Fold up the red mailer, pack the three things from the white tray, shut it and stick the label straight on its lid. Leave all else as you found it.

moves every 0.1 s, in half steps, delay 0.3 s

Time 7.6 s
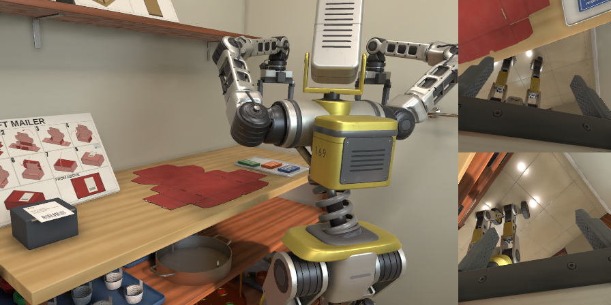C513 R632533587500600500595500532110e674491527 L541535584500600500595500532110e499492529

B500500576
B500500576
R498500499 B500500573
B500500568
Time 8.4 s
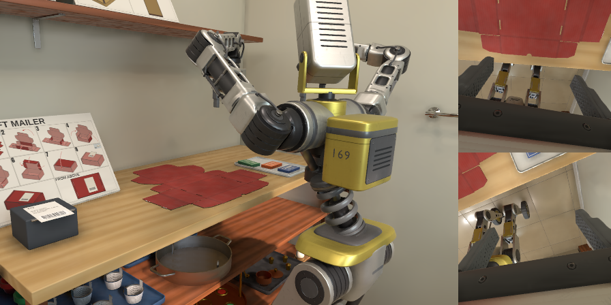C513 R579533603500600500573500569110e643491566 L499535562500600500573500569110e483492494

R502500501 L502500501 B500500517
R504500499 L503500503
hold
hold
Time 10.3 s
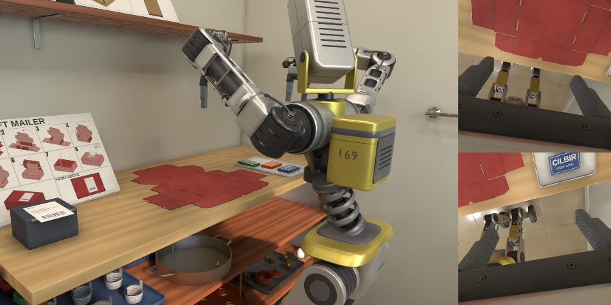C513 R567531604490600499566507575110e635496575 L489535553500600500564500577110e481492482

R503490505496502526500
R499490504495502528500
R495488503493500529500e519556512
R490486499492498531500e515558513
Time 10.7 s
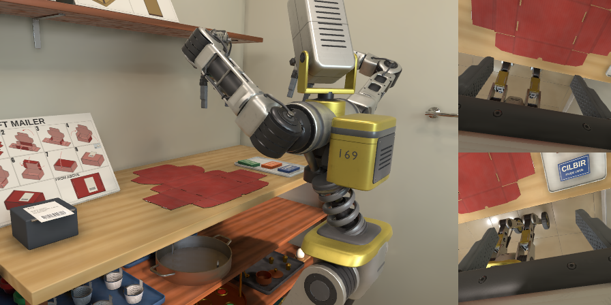C513 R568529605474596497566520573110e642504576 L489535553500600500564500577110e481492482

R484484497494494534500e507560517
R478480495494492534500e500562521
R473476492494490534500
R466472487494488534500
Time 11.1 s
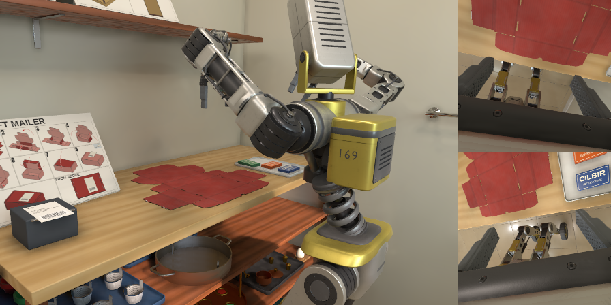C513 R567527606453588492559538571110e646516579 L489535553500600500564500577110e481492482

R459468483496484532500e468558534
R455466477497482530500e457556537
R447474475492482525500e448544538 Le500498500
R439496479490486512500e444530537
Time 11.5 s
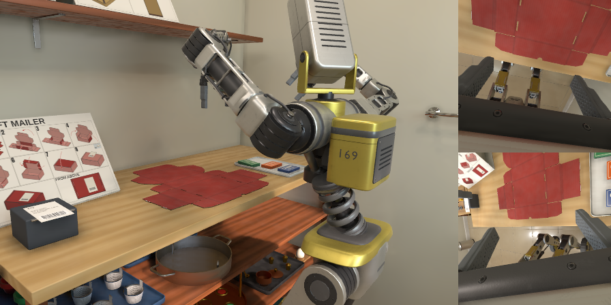C513 R561521604433572484542554573110e644529584 L489535553500600500564500577110e481492482

R434524484489490496500e448518532
R435546486488492486500e454506526
R439556487489494482500e458502520
R440558483492494479500e459498519
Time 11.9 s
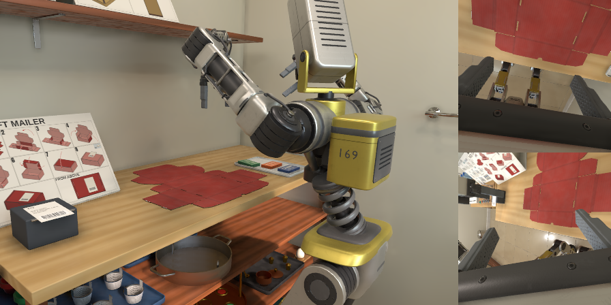C513 R550517599424559472522563574110e633539592 L489535553500600500564500577110e481491482

R443558480494496477500e457492518
R446556477497496476500e459488517
R451556476501496475500e458484512 Le500504500
R457554476503496476500e459480510 Le500502500
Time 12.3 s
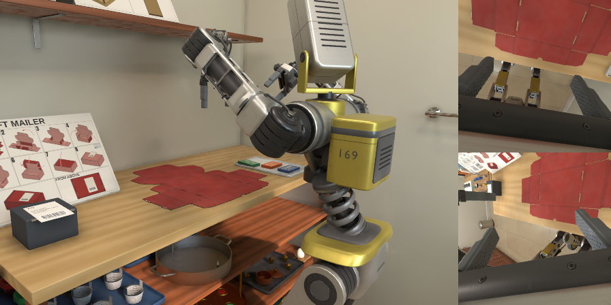C513 R536528596434566463527566570110e623540597 L489535553500600500564500577110e482491482

R463554478506498475500e460478508
R467552479508498475500e460472506
R472550483510500476500e467472504
R479548487512500476500e468472503
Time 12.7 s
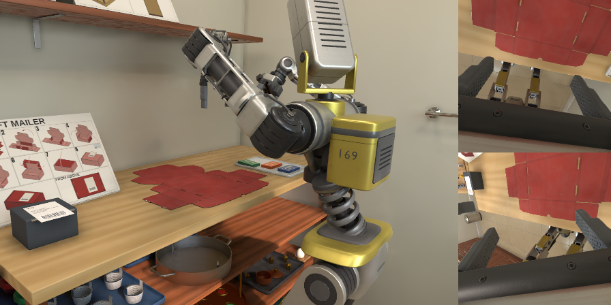C513 R525540591449577461536560571110e614536600 L489535553500600500564500577110e482492482

R486546491513500477500e468468501
R490542497513502477500e469468499
R495538503515504478500e471468497
R498536506515504479500e478468495
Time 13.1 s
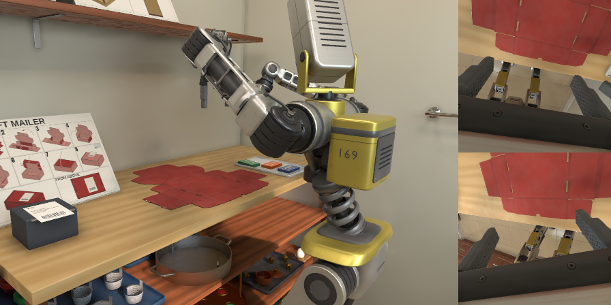C513 R519551587464587467546547575110e605530601 L489535553500600500564500577110e481492482

R501532509516504482500e481466494
R505528512516504484500e481470494
R508524513516504484500e485472493
R510520516515506486500e487476494
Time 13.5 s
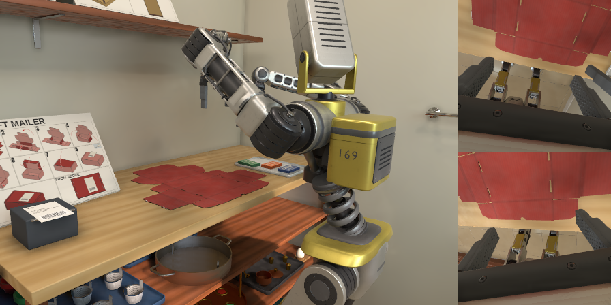C513 R518560587479595477554530578110e599523601 L489535553500600500564500577110e482492483

R509516518512506487500e490476493
R510514516512504489500e490476493
R508510515511504491500e492480493
R507508513509504492500e493486496
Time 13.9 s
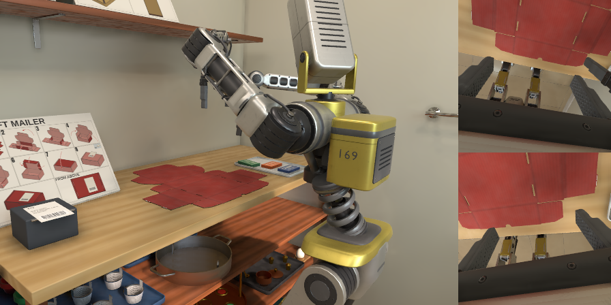C513 R519566590490599489560514579110e596517599 L489535553500600500564500577110e482492483

R507506511506502494500e495488496
R506504508506502495500e497490497
R503502505e499494497
R501502503503500499500
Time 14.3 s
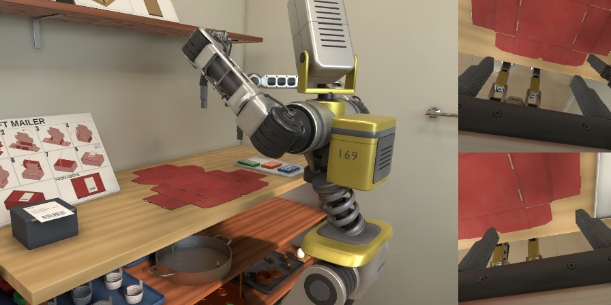C513 R521568593498600497563504577110e594513598 L489535553500600500564500577110e482492482

hold
hold
R501522498500500500460 L488542486500500500460
R499546497500500500460 L473586471500500500460
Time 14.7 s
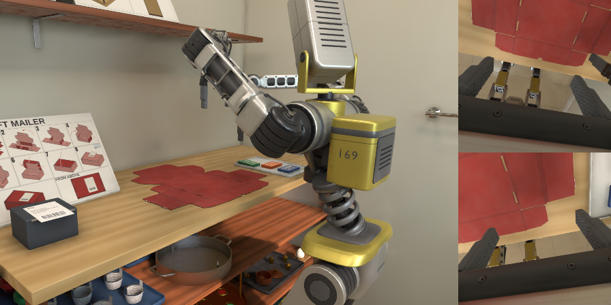C513 R522569595500600500564500577110e594511597 L489535553500600500564500577110e481492482

R497558497498500499460 L465606464500500500460
R498558499500500500460 L467602465500500500460e454530465
R501556498500500500460 L469602465500500500460e460530469
R499556497500500500470 L467600465500500500468e462534474
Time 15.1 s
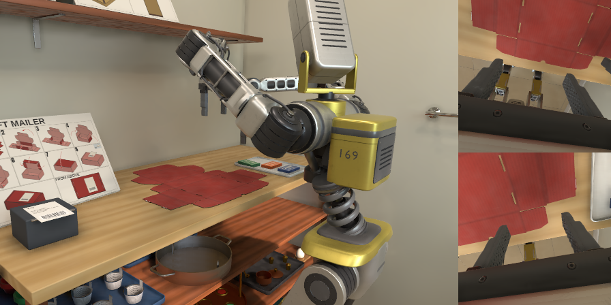C513 R522574594500600500564500577070e594513598 L487544550500600500564500577071e476494479

R498556499 L465602464e464538474
R499556497 L467602465e467540477
R499556497 L469602465e471540480
R498556499 L470602468e474542483
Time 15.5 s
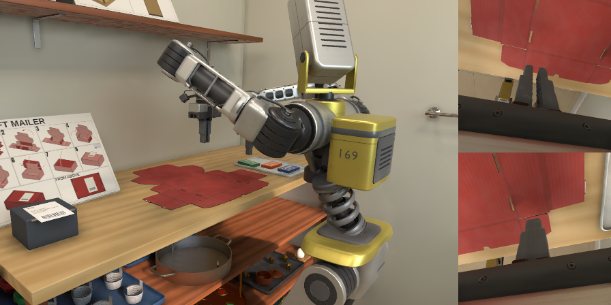C513 R521586594500600500564500577000e592518599 L479566542500600500564500577000e467501472

R500556500 L475604473e478546491
R500552500 L481602479e483548501
R500544500 L489586488e489542507
R500534500 L497564497e495532511
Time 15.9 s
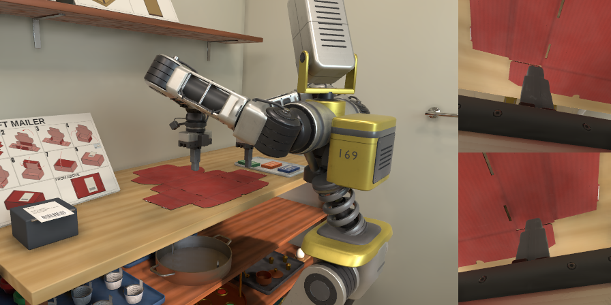C513 R521598594500600500564500577000e590522600 L472589535500600500564500577000e460510468

R500530500 L500546500e498524512
R502528501 L500534500e500516508
R500518500 L500518500
R501516498 L501518498
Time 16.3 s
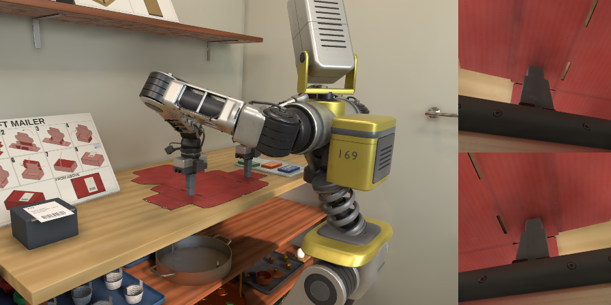C513 R521608594500600500564500577000e587526601 L470608532500600500564500577000e457520469

R499516489 L499518489
R498516479 L498518479
R497516461 L497518461
R497516451e484496497 L495518450
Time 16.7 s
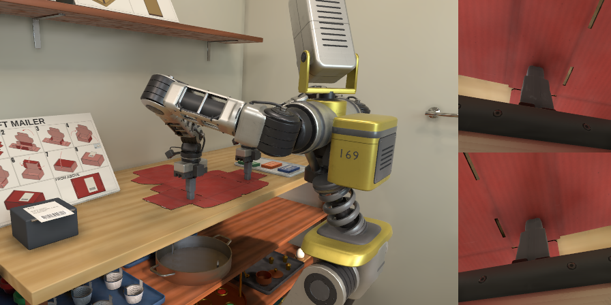C513 R521610594500600501564500577000e587527601 L470610532499600501564500577000e458521470

R498516445 L494518444
R498516445 L494518444e486510458
R498516445 L494518444e484516451
R497516449 L494518446e488516458
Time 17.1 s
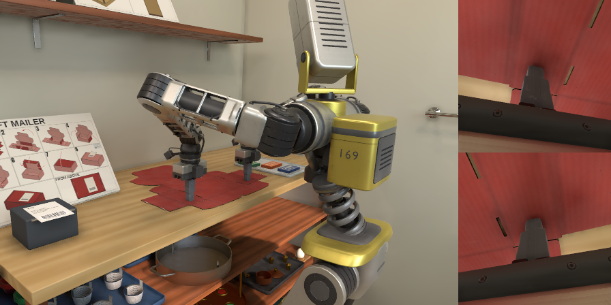C513 R520610589500600501564499577000e585526601 L470610527499600502564499577000e456520465

R499516456 L497518451
R499514464 L495516461
R499504477 L496506474
R495492494 L490494486
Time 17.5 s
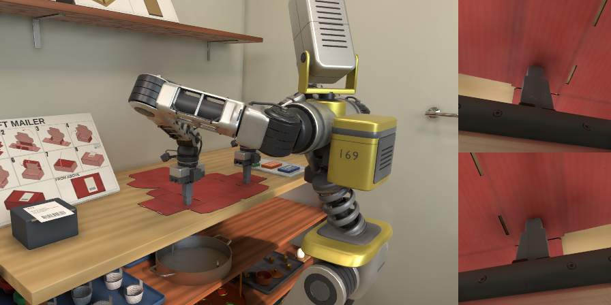C513 R519610579500600501564499577000e581525600 L468610518499600502564499577000e453521455

R483478528 L463480503
R473470552 L440470517
R481482540 L456480514
R491494514
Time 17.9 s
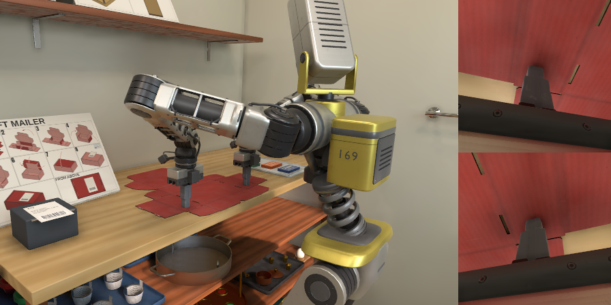C513 R519609575500600500564500577000e579525599 L467610513500600500564500577000e453521451

hold
R500500500
R496502507 L492502504
R474502544 L457502524
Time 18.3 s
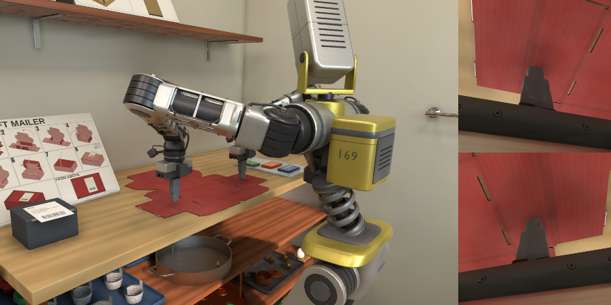C513 R515605582500600500564500577000e580524599 L459606516500600500564500577000e453520450

R447502584e464512493 L418500548
R434504603e451518489 L398502558
R437504600e446524485 L403506556
R454514574e452524485 L428516543
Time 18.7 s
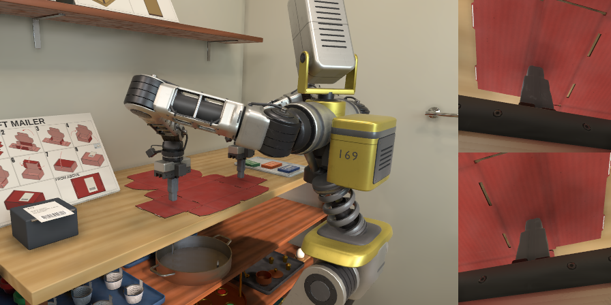C513 R512605586500600500564500577000e579525599 L455606518500600500564500577000e453521452

R471524545e464526489 L456524528
R485528521 L479528512
R496526507 L494526505
R499516502 L500516500
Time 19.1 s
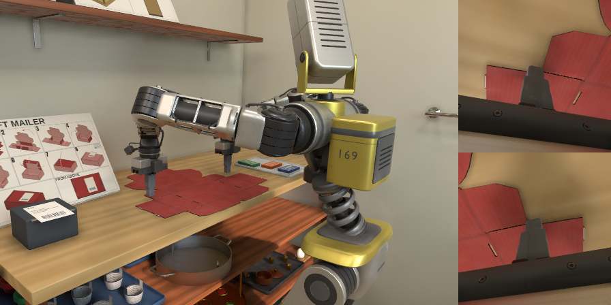C513 R500607606501600499564500577000e568530596 L436607529500600500564500577000e454528463

L500512500
hold
hold
R493506489 L506508508
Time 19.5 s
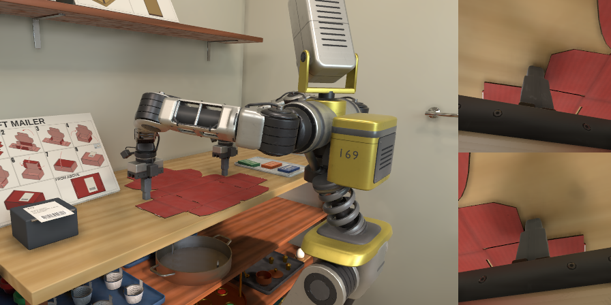C513 R498611609500600500564500577000e565533595 L433611531500600500564500577000e454531466

R487500481 L512502514
R485494481 L514502515
R494486492
R493474489 L505502506
R488464486 L503502503
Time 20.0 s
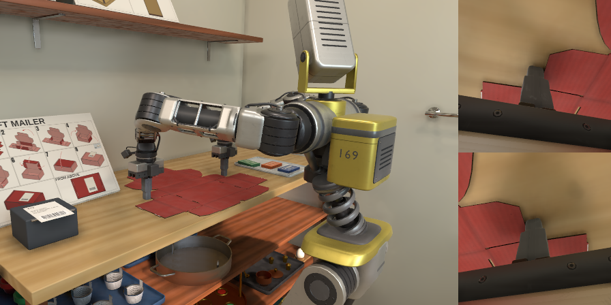C513 R497611607500600500564500577000e564533595 L434611532500600499564501577000e455531467

R480450477
R471444464 L501502503
R455454444e467474479
R442474430e453484471 L503502503
